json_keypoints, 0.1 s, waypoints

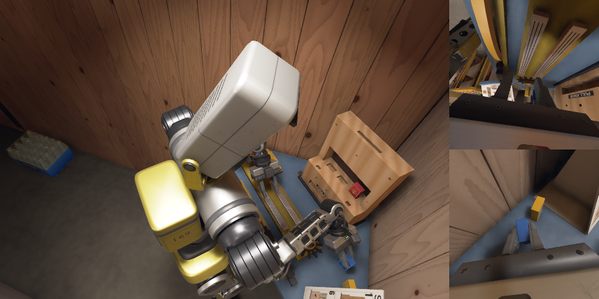R 422 -307 57, 1 -71 -70, -99 -10 8, 20. L 318 41 84, -3 -64 -77, 100 -5 0, 44. Base. Camera -68 -329 1018, 27 55 -79, 89 -45 -1
{"right": {"points": [420.4, -221.5, 141.2, 441.4, -305.4, 55.6, 402.1, -309.2, 58.9]}, "left": {"points": [322.2, 118.4, 176.3, 350.1, 39.7, 84.5, 286.6, 43.0, 84.4]}, "base": [0.0, 0.0, 0.000]}

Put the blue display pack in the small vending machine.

{"right": {"points": [423.4, -165.1, 141.2, 458.2, -244.4, 56.0, 421.7, -254.0, 58.5]}, "left": {"points": [321.7, 118.6, 176.2, 349.9, 39.8, 84.4, 286.4, 43.2, 84.1]}, "base": [0.1, -0.1, 0.000]}
